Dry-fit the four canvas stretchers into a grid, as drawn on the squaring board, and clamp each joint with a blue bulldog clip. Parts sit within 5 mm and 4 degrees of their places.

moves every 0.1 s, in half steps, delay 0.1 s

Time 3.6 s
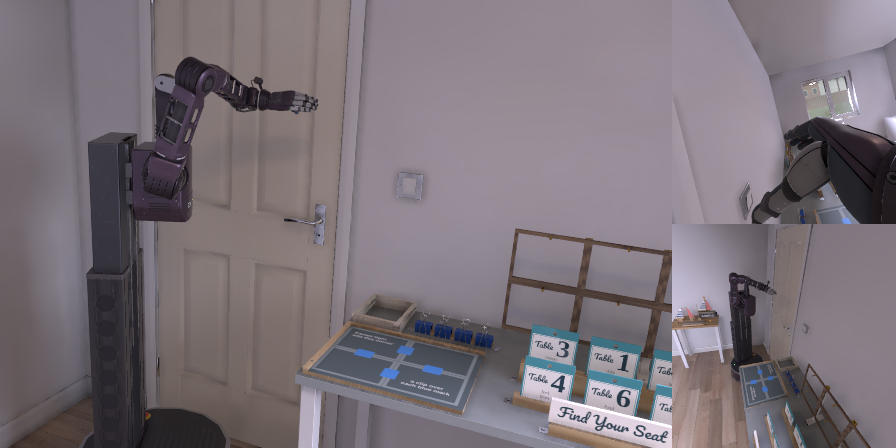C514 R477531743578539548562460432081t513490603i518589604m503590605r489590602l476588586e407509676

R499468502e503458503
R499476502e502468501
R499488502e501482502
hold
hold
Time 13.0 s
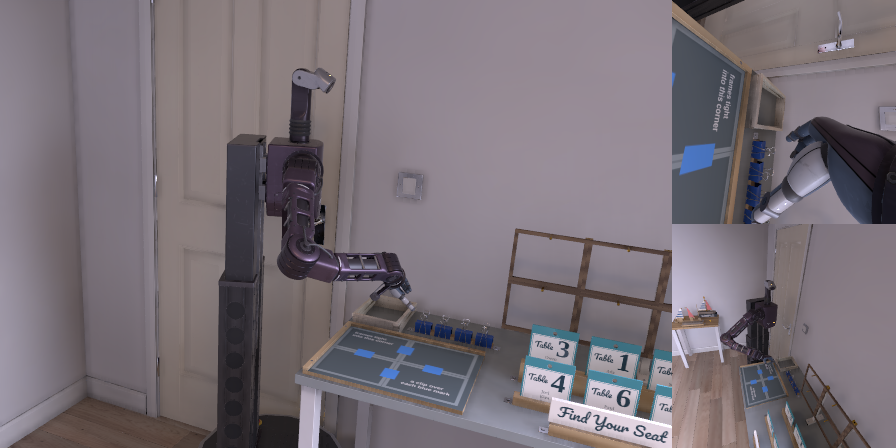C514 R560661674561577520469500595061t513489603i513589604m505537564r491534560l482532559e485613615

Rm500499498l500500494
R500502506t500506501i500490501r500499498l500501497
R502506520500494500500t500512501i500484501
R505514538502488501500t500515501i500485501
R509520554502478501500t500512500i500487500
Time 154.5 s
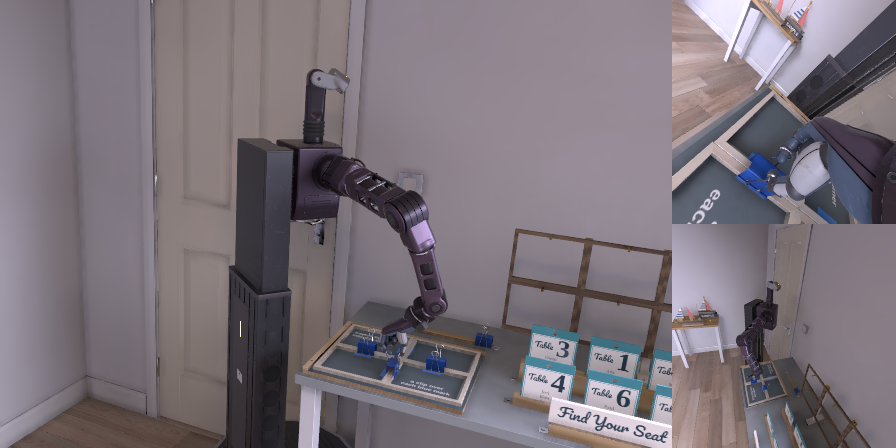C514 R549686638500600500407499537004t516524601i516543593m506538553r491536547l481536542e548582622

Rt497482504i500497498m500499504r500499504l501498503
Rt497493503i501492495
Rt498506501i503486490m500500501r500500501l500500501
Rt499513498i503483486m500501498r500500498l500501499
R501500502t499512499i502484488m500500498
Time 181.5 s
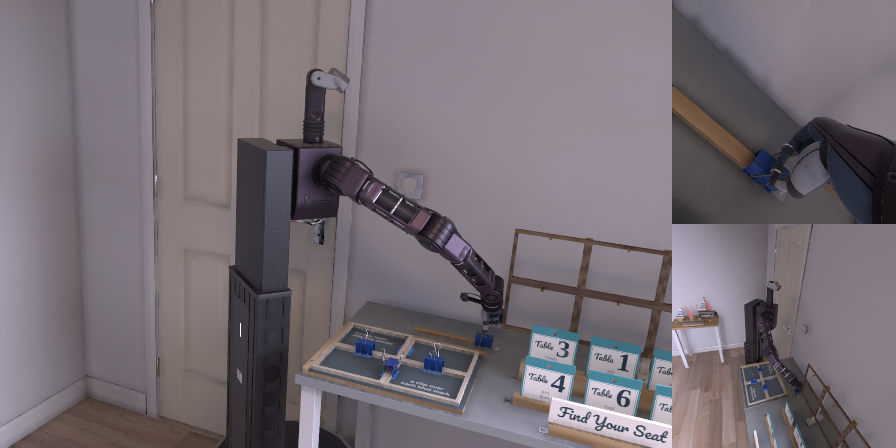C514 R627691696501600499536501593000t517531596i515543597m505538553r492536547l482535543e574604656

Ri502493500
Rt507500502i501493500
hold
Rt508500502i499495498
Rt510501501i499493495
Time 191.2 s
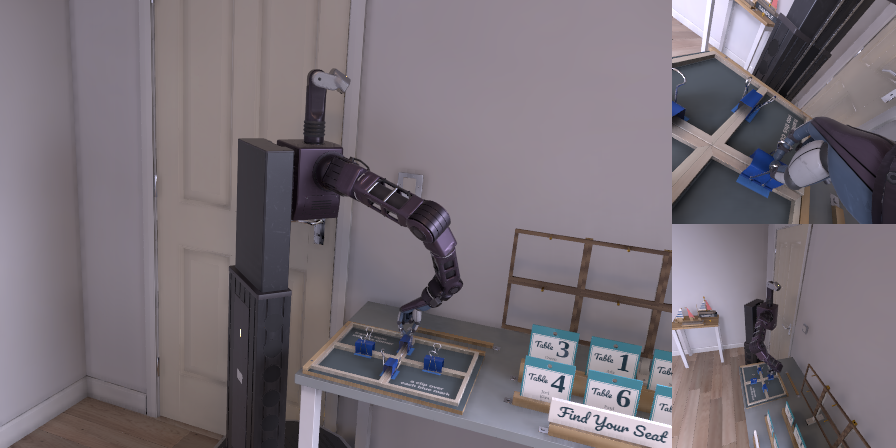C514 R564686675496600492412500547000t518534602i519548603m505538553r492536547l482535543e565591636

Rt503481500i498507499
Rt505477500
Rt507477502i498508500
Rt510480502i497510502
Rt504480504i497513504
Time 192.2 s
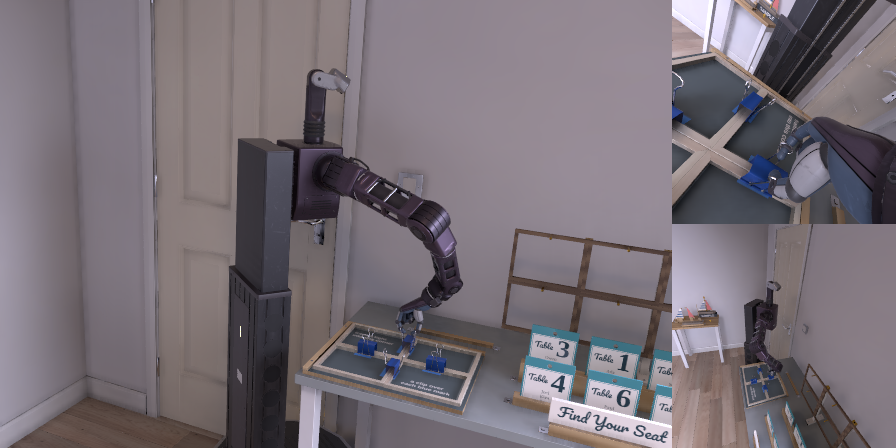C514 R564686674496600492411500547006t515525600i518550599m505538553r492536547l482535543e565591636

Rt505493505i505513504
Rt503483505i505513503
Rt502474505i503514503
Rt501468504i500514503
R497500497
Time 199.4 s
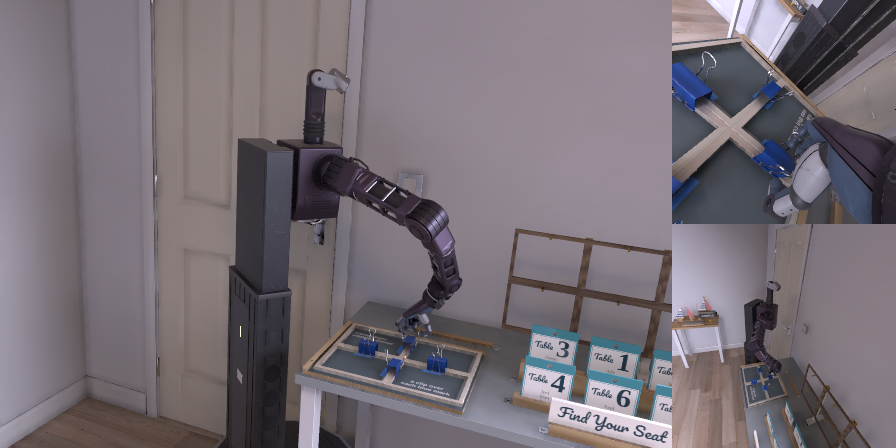C514 R569687672511599496407512536028t513512591i513569591m505537562r492534555l482533550e563590634

R496494501488502474500
R492492502486502465500i499500502
R489492505485500463500i499499502
R489490505486500465500
R491490505488500466500i500498501
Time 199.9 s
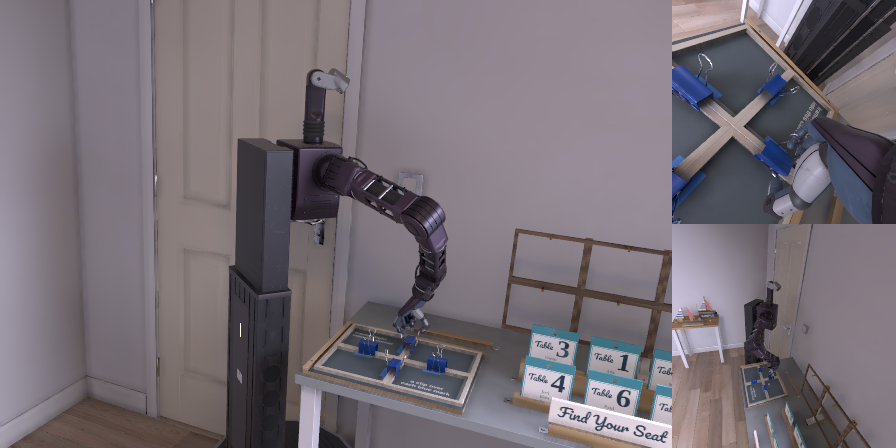C514 R568685672536592485414539533027t513512591i513569593m505537562r492534555l482533550e560587631

R491494505493500477500i500498500
R491498507i500498499
R491498505
R489498505
R481500507i500500499
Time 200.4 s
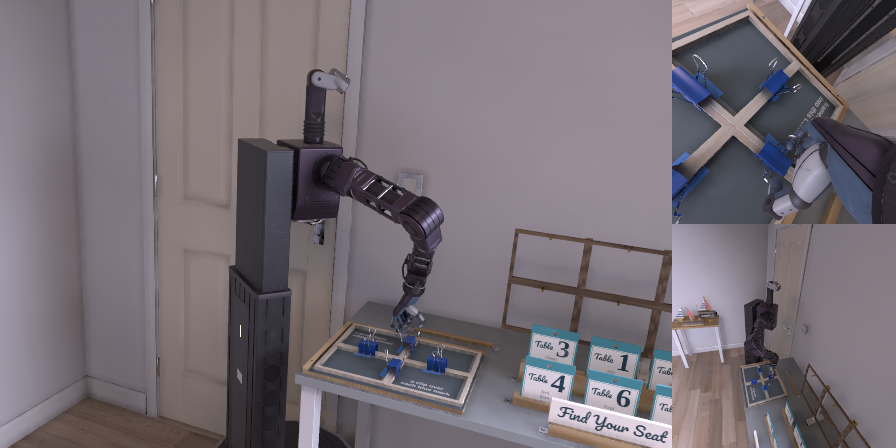C514 R566684673545588483418548532026t513513591i513566592m505537562r492534555l482533550e559587630

R474500512
R467500516
R465498516
R474498512
hold
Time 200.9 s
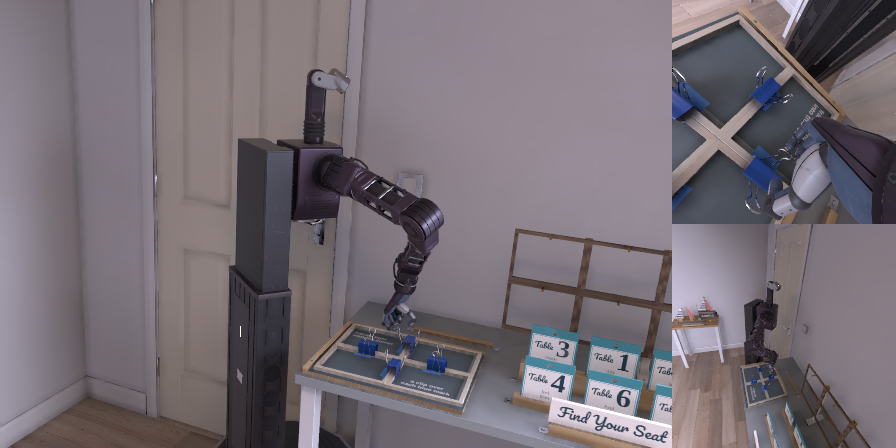C514 R559684675545588483418548532026t513513591i513566591m505537562r492534555l482533550e559589631

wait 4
R501500502
R501500504
hold
hold
hold
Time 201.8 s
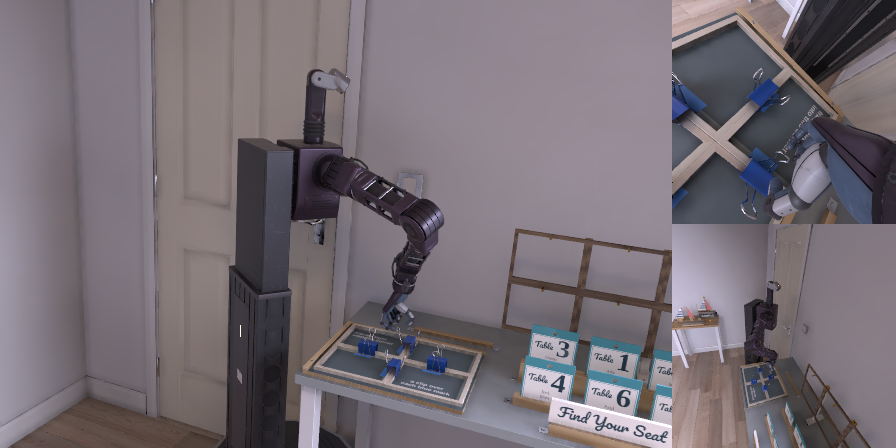C514 R559684676545588483418548532026t513513591i513566591m505537562r492534555l482533550e560589631

R493482504t499493505i499510508
R486466508t500488511i499518513
R473462522504500501500t500482512i500520510
R462472534512500505500t502484507
R461490538521498508500t500489502
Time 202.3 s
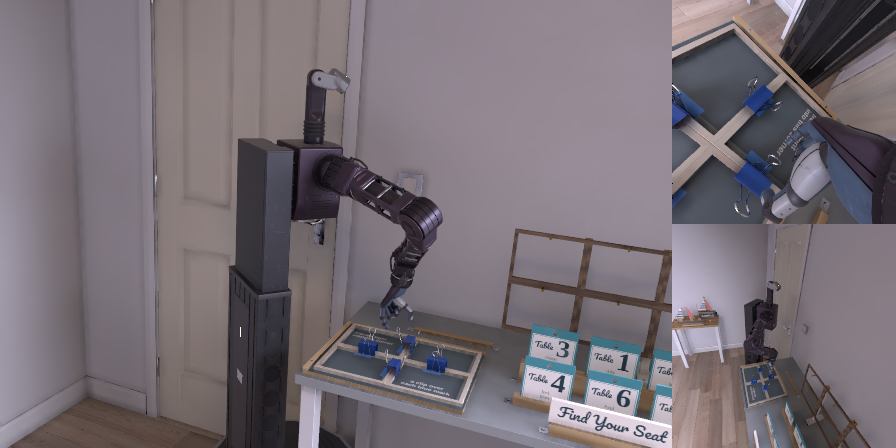C514 R556678678544588484418547533053t513497603i512588604m505537562r492534555l482533550e558587629

R464504535531498512500
R466514533535496513500
R468516532537496512500
R466516533539496512500
R468518532536498510500
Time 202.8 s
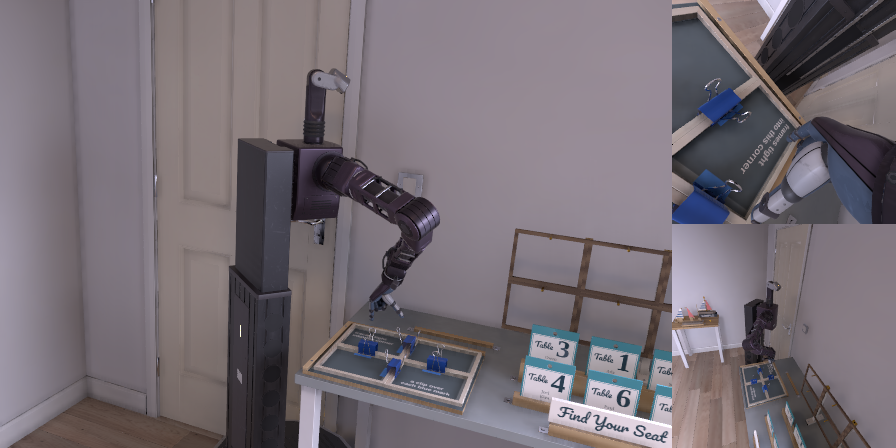C514 R547680688536593510413529541060t513490603i513589604m505537562r492534555l482533550e556588628

R469522530529498508500
R474530526521498507500
R479538523512498505500
R486544517
R491546513
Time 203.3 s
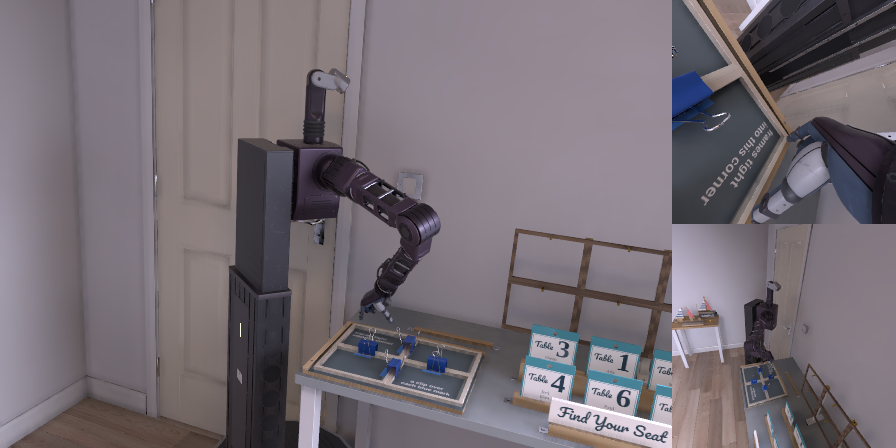C514 R541687694530591529411515544061t513490603i513589604m505537562r492534555l482533550e559594632

R492544509
R491530511
R489514512
R488502516
R488500516
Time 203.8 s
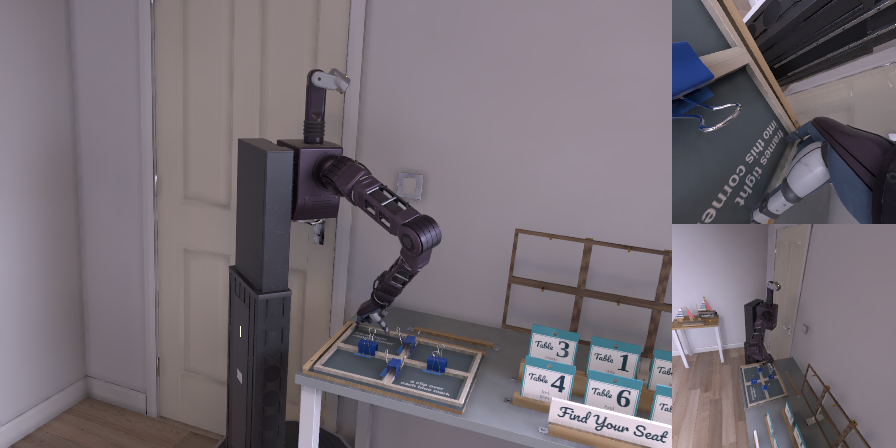C514 R539695697530591529411515543061t513490603i513589604m505537562r492534555l482533550e559601635

R486500517
R487500514
R491498511
R495498506i500502499
hold
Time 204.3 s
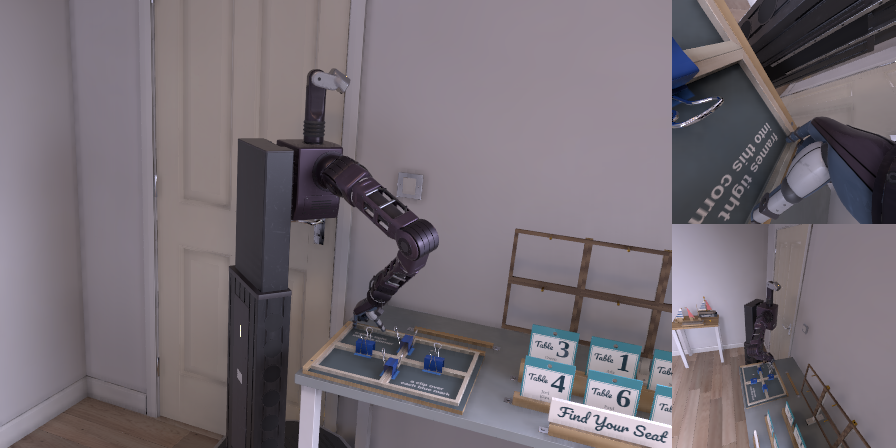C514 R536695699530591528411515543060t513490603i513587604m505537562r492534555l482533550e558603635

Ri499503499
Rt499500500
Ri499504498
R499500502i500504498
Ri500504498
R500494500i500505498
R504486493
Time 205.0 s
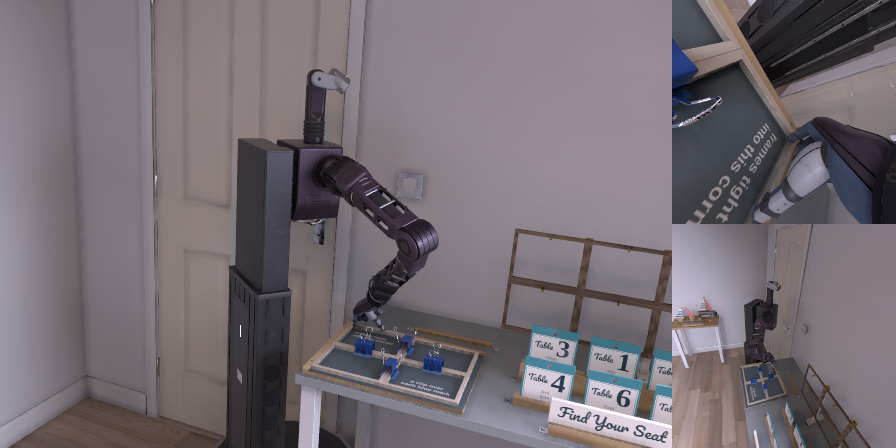C514 R536694699530591529411515543060t512490603i513587604m505537562r492534555l482533550e558603635

R507466490
R510442493i500502499
R518424499502506499500i500499500
R534418501505514503500
R546424501509522504500
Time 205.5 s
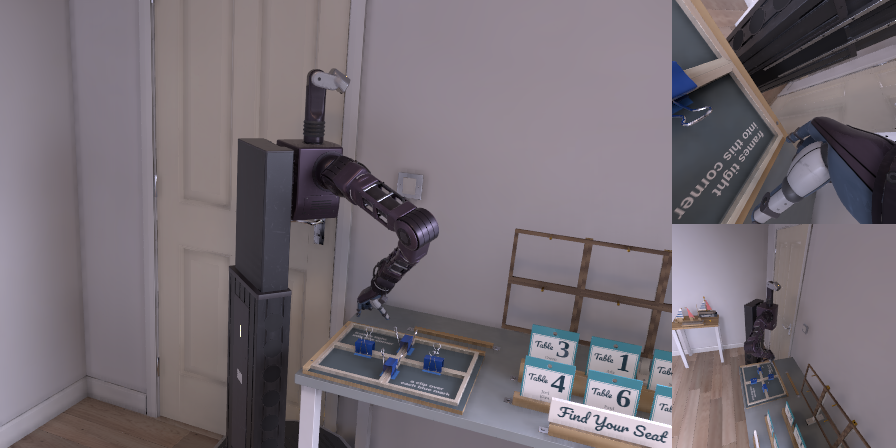C514 R541680697530591529413514547059t512490603i513586605m505537562r492534555l482533550e556591628

R552434502512528505500i500503499
R554444501514532504500
R556446500516532504500
R554448499515532502500
R550450500515530500500
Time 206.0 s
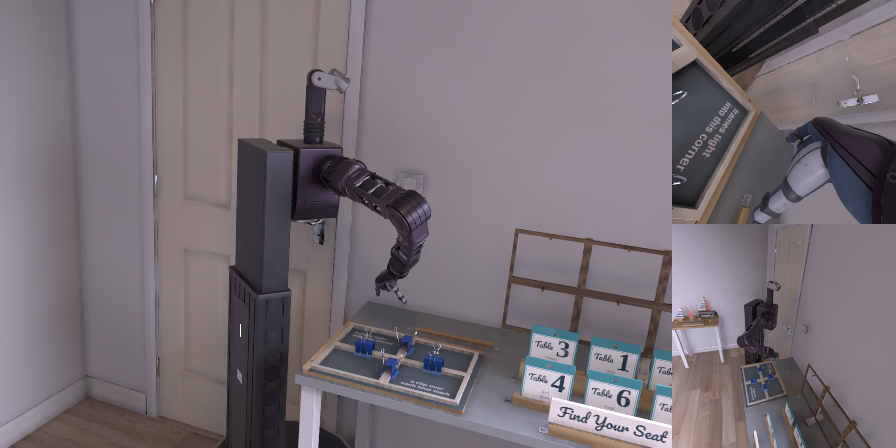C514 R554665697535589531427505569060t512490603i513588604m505537562r492534555l482533550e548580621

R542458502513526501500
R534466503508518500500
R523478502
R511488503
hold
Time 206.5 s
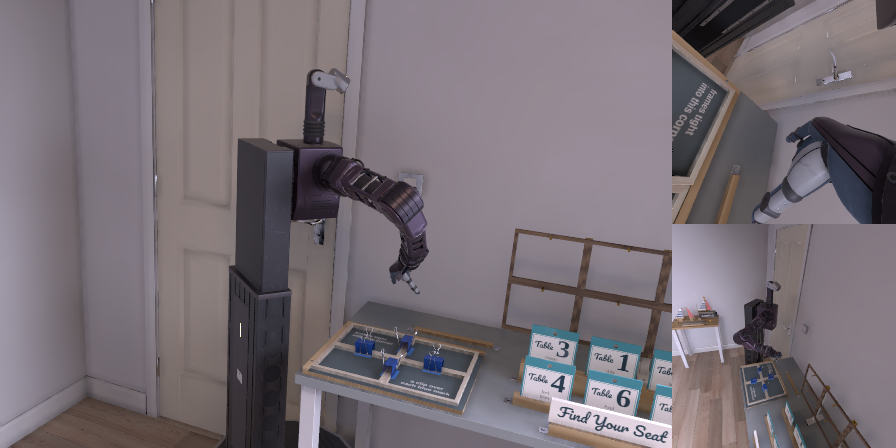C514 R562658697539587531437500578060t512490603i513588604m505537562r492534555l482533550e544576619

hold
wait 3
R497500505
hold
hold
hold
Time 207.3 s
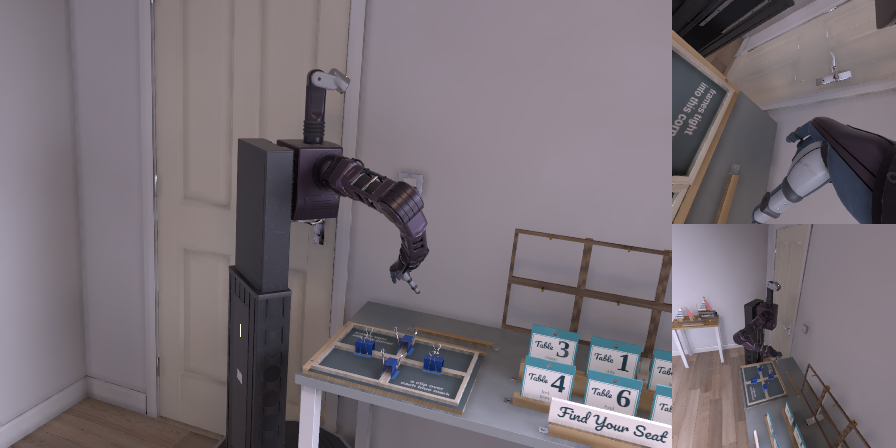C514 R562658697539587531437500578060t512490603i513588604m505537562r492534555l482533550e544576619

hold
hold
hold
hold
hold
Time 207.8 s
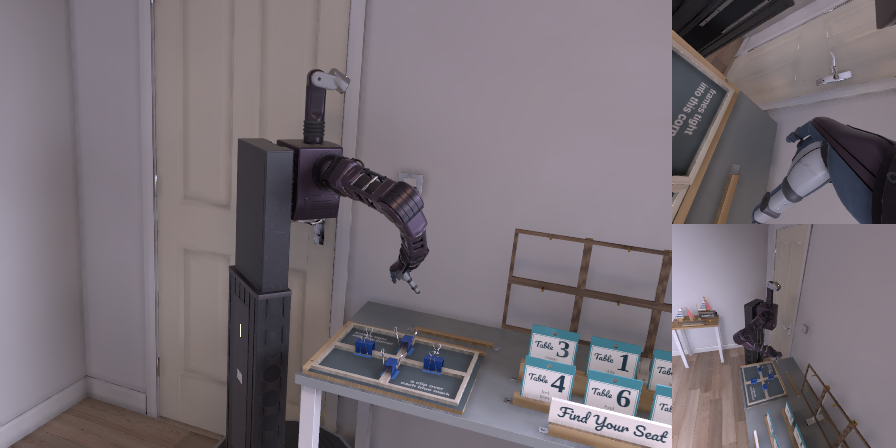C514 R562658697539587531437500578060t512490603i513588604m505537562r492534555l482533550e544576619

hold
hold
hold
hold
hold
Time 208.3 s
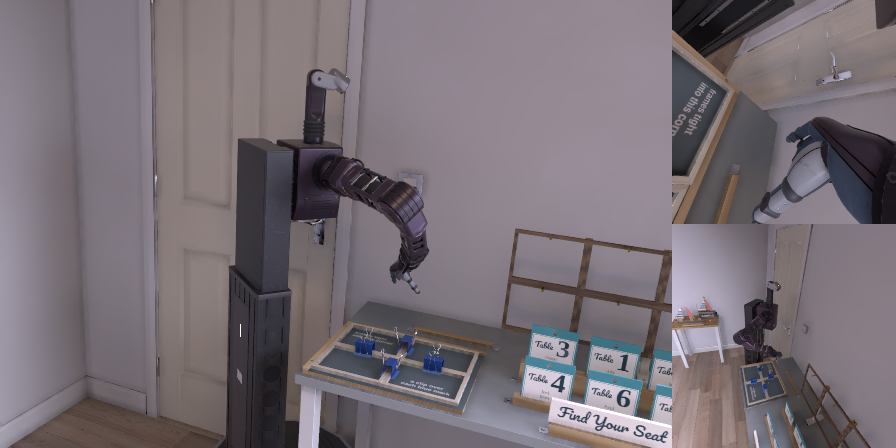C514 R562658697539587531437500578060t512490603i513588604m505537562r492534555l482533550e544576619

done
